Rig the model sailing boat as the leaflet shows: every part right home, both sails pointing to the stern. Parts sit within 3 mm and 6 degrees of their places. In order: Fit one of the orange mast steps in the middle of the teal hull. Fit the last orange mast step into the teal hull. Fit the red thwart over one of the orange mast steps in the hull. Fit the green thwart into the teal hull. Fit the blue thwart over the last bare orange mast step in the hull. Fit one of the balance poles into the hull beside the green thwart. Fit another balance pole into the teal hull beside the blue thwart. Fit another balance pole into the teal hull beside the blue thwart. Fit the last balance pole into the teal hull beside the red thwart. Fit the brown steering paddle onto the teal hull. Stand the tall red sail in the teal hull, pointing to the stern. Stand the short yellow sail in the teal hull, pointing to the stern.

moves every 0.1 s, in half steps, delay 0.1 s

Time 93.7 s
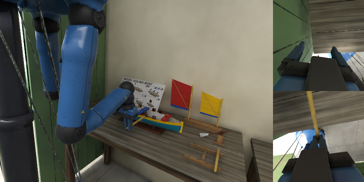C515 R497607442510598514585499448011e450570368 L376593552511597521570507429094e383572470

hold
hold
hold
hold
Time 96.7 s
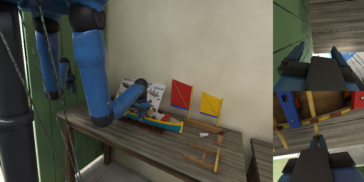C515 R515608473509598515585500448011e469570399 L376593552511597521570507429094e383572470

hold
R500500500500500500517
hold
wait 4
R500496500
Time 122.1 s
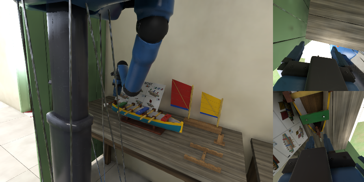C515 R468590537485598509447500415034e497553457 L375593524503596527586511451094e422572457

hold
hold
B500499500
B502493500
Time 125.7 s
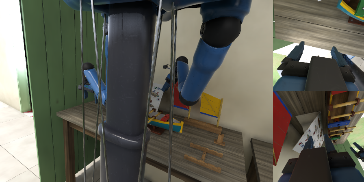C515 R557568523463590523447500415040e572554440 L429593506503596526586511450094e476572439

R589446511511502517500
R589446511513502516500
R591448510513500516500
R592456507511500517500
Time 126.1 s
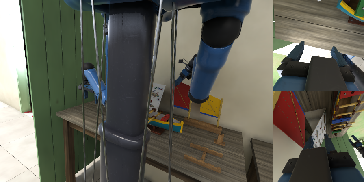C515 R577557525452582531447501415040e584551441 L429593506503596526586511450094e476572439

R595466504510498518500
R596488497508498520500
R596508490509498522500
R584530484510500520500
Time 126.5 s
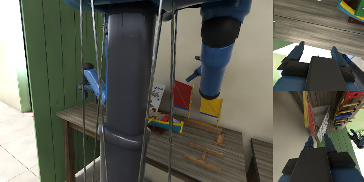C515 R598550525441572537448500415040e598545442 L429593506503596527586511450094e476572439

R567542483511500515500
R544538486507500512500
R527526491505500507500
R511514495
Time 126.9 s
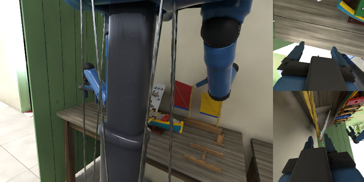C515 R613557521432560541448500415040e606545437 L429593506502596527586511450094e476572439

hold
R500500500
hold
hold
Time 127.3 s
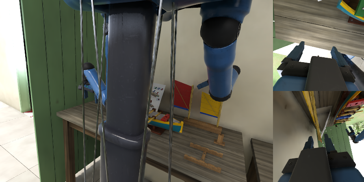C515 R615559521431560542448500414040e607545436 L429593506502596526586511450094e476572439

hold
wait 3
R493506503501500502500
R484514509
R477520512
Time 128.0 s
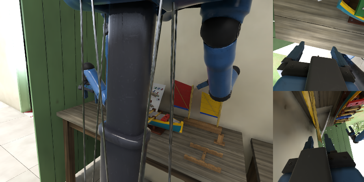C515 R614560521431559542448500414040e606545436 L429593506502596526586511450094e476572439

R474522515
R474522515500502500500
R478520514
R480518510
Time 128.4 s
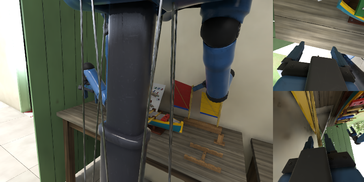C515 R608565525431559542448500415040e603547436 L429593506502596526586511450094e476572439

R482514510
R489508505
hold
hold
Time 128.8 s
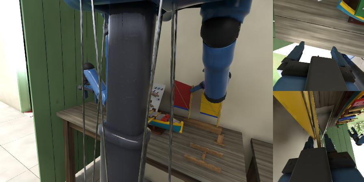C515 R605568526431559542448500415040e601548437 L429593506502596526586511450094e476572439

R500498500500500500460
hold
hold
hold
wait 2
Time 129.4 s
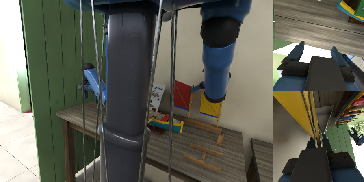C515 R605568526431559542448500415020e601548437 L429593506502596526586511450094e476572439

hold
hold
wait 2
R500484500
R500466500
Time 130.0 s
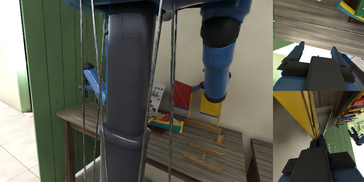C515 R605567526431559542448500415011e601548437 L429593506502596526586511450094e476572439

R498446501
R494432500
R484426498
R474424494
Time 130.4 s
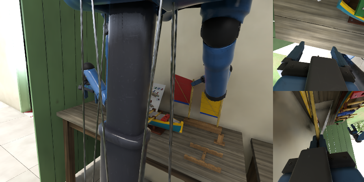C515 R604555527431559542447500415011e602546439 L429593506502596526586511450094e476572439

R464426491
R457430490501498502500
R452432488
R447434487501500502500
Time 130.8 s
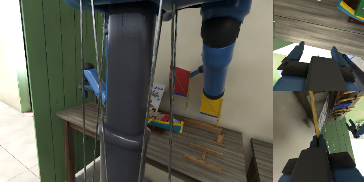C515 R596539525431559542448500415011e601545441 L429593506502596526586511450094e476572439

R440442486501500502500
R433452485
R422464480
R411474479501500502500
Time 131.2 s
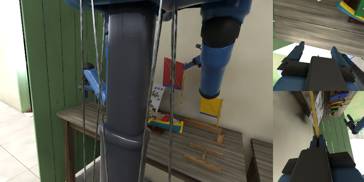C515 R582527522431558543447500415011e596545443 L429593506502596526586511450094e476572439

R404488477
R400502474501498502500
R399510475
R399514477501500502500
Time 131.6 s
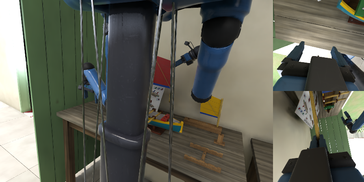C515 R561525517430558543448500415011e586550441 L429593506502596526586511450094e476572439

R401518476501500502500
R400520474
R400520474501500502500
R403520475
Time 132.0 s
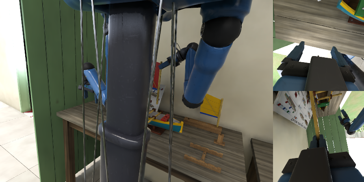C515 R538530512430557543447500415011e574556436 L429593506502596526586511450094e476572439

R408520478501500502500
R420522479
R444524484
R470524491
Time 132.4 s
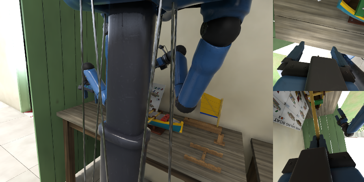C515 R519535508430556544447500415011e564561430 L429593506502596526586511450094e476572439

R490514496
R497504499501500502500
hold
hold
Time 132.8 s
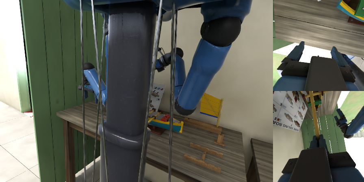C515 R516537507429555544447500415011e562562426 L429593506502596526586511450094e476572439

R501506502
R502512504
R503516501500498500500
R502518499
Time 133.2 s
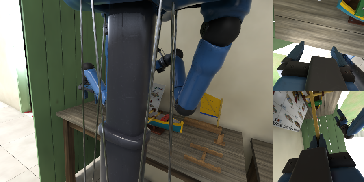C515 R517539508429555544448500415011e563563426 L429593506503596526586511450094e476572439

R500522500500500500500
R500526500
R499526498
R499524498
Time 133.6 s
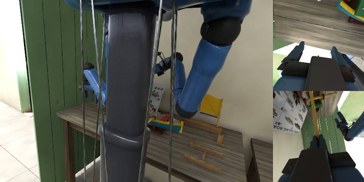C515 R517544508429556543448500415011e563564423 L429593506502596526586511450094e476572439

R500524500
R498524501
R498524501
R498526501
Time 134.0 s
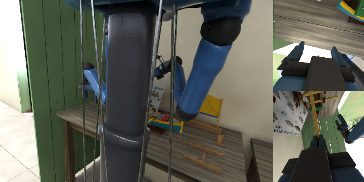C515 R517550508429556543448500415011e563566419 L429593506502596526586511450094e476572439

R498522501
R498516501
hold
hold
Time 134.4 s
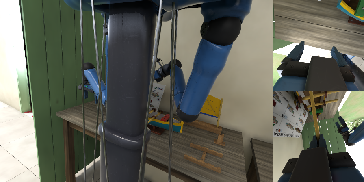C515 R516554508429556543448500415011e563567417 L429593506502596527586511450094e476572439

R500502500501500502500
R500502500500500500529
hold
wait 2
R500500500
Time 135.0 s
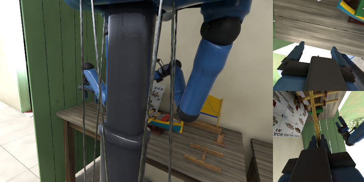C515 R516554508429556543448500415025e563567417 L429593506503596526586511450094e476572439

hold
R501498497
R512490493
R526480485
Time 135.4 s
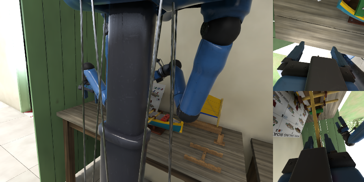C515 R517554507429556543448500415040e563567416 L429593506502596526586511450094e476572439

R544466475
R560458468499500498500
R576468475
R587486490498500496500
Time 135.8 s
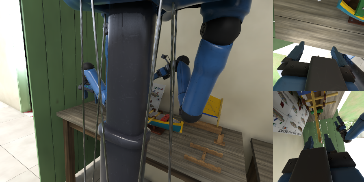C515 R528547502430556543448500415040e566567416 L429593506503596526586511450094e476572439

R597508509
R603526524497500497500
R606528525
R608520520498500496500
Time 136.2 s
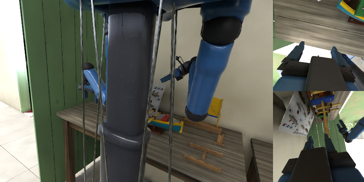C515 R549549504431558543448500415040e573566418 L429593506503596527586511450094e476572439

R611512512498500496500
R613504505
R614500502498500496500
R613496501
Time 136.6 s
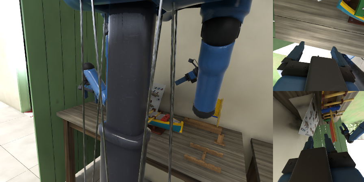C515 R574552506431560542448500415040e583563422 L429593506503596527586511450094e476572439

R611494501503506497500
R614494502507510497500
R613494501507510497500
R613492501507510495500
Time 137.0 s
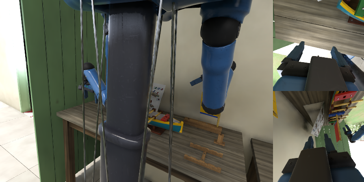C515 R600551506435560547444504417040e595558424 L429593506503596526586511450094e476572439

R613492501507510495500
R613496501504510494500
R612504499501508493500
R611514497499506492500
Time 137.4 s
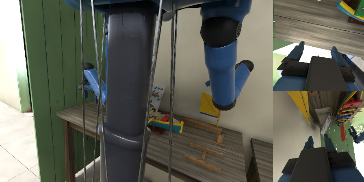C515 R625549505440560553439509421040e607552425 L429593506503596527586511450094e476572439

R606534488496502491500
R596554482492496492500
R579574476488490496500
R563586474486486502500
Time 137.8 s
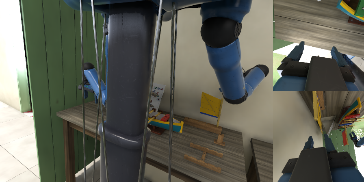C515 R647558502442565550440508420040e618544426 L429593506503596527586511450094e476572439

R548592474488486503500
R537588474490490502500
R524568479
R516542487
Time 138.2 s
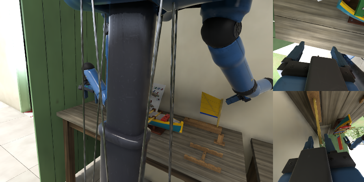C515 R657578496436566539448500415040e628533428 L429593506502596526586511450094e476572439

R508520492
R501506497499500498500
hold
hold
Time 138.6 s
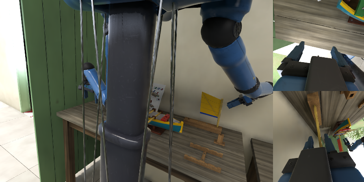C515 R658582494437567539448500415040e630531428 L429593506502596527586511450094e476572439

hold
hold
R493508505
R484518509
R477524512
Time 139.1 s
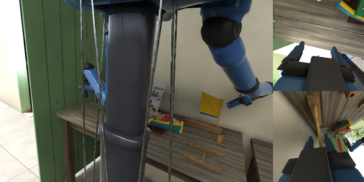C515 R658582495437567539448500415040e629531428 L429593506502596526586511450094e476572439

R473526513499500498500
R473526513
R478522514
R481520512
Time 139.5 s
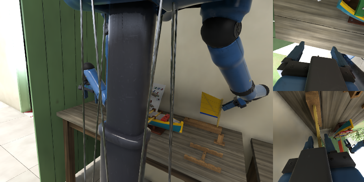C515 R652588498437568538448500415040e626535429 L429593506502596526586511450094e476572439

R484516509
R489510505
hold
hold
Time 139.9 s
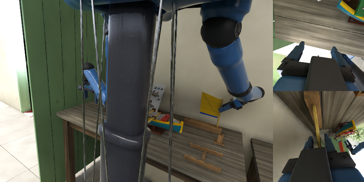C515 R649592500437568538448500415040e624536430 L429593506502596526586511450094e476572439

R502498499500500500460
hold
R500500500
hold
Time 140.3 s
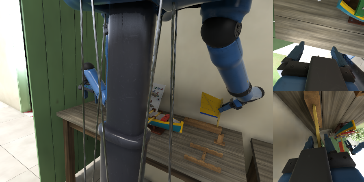C515 R649592500437568538448500415032e624536430 L429593506502596526586511450094e476572439

hold
hold
hold
hold
R500482500
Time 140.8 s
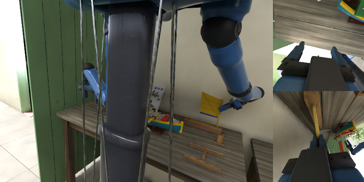C515 R649592500437568538448500415011e624536430 L429593506502596526586511450094e476572439

R498462501
R494442500
R486430504
R466432506501500502500
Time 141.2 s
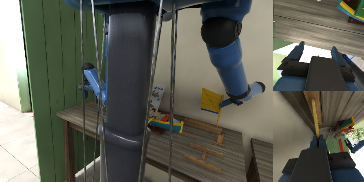C515 R648582500438568538448500415011e622538429 L429593506502596526586511450094e476572439

R443444509
R425456512504502500500
R418464512506506500500
R414470512
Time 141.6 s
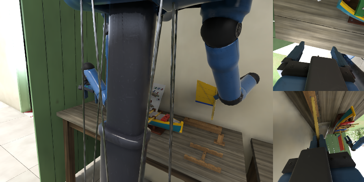C515 R635571503439568541446502416011e614546427 L429593506502596526586511450094e476572439

R413474510503502503500
R414478506
R413480499502500504500
R410480492
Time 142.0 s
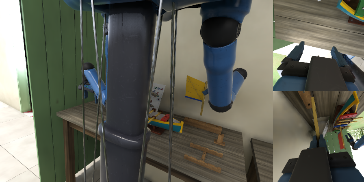C515 R616565505439566543444503417011e603555425 L429593506502596526586511450094e476572439

R405482485502498504500
R399482477
R397484467500498504500
R397488461
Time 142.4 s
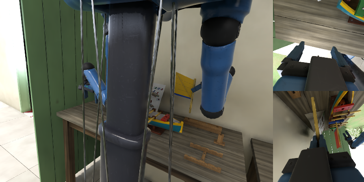C515 R595561501438565544445503417011e592561420 L429593506502596526586511450094e476572439

R397490456499496503500
R398490454496494502500
R399492455496494502500
R404496458
